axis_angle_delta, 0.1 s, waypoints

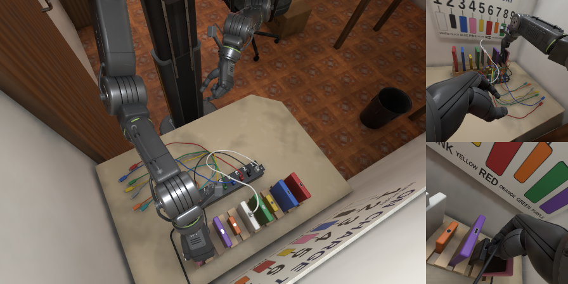R 651 -339 151, -1 8 -100, 96 -29 -4, 0, tips 12 29 105, 14 47 106, 6 37 56, -9 35 50, -18 34 45. L 313 -116 204, -19 -72 -66, -98 17 10, 11, tips 13 -23 105, 13 -56 105, 6 -36 62, -9 -34 56, -18 -33 50. Base. Camera 671 -340 759, -35 25 -90, 57 82 1

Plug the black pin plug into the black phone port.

right position: 0.0 0.3 -0.2; rotation: -0.84 0.36 0.40 0.1; thumb: 0.1 1.2 -0.4; index: 0.1 -1.3 -0.4; middle: 0.0 0.0 0.0; ring: 0.0 0.1 -0.1; little: 0.0 0.0 -0.1
left position: 0.0 0.0 0.0; gripper: 1.0; thumb: 0.1 0.0 0.0; index: 0.0 0.0 0.1; middle: 0.0 0.0 0.0; ring: 0.0 0.0 0.0; little: 0.0 0.0 0.0
base: 0.0 0.0 0.0
